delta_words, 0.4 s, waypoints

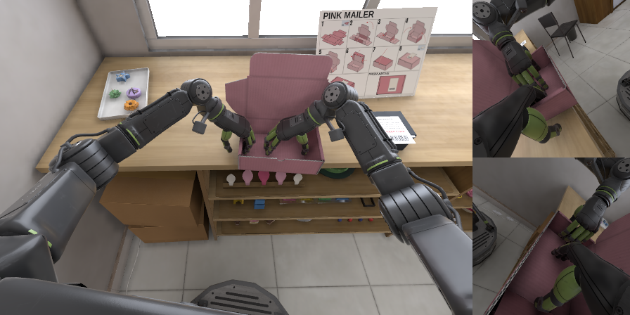R 158 547 435, 6 100 0, -100 6 7, 96, tips 17 -6 123, 21 106 124, 4 106 126, -13 107 122, -28 104 102. L 3 545 442, 1 100 -4, -100 1 3, 31, tips 15 -24 125, 21 -70 126, 4 -70 126, -13 -70 121, -27 -72 109. Base. Head 8 53. Camera 1369, 0 80 60, 100 0 0

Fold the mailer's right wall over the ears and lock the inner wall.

R right 11 cw 1 tipright 2 close 1t500497499i500500500m500500500r500500500l500500500 L right 0 close 1t500500500i500500500m501501500r500501500l500500500 B500500500 E501499
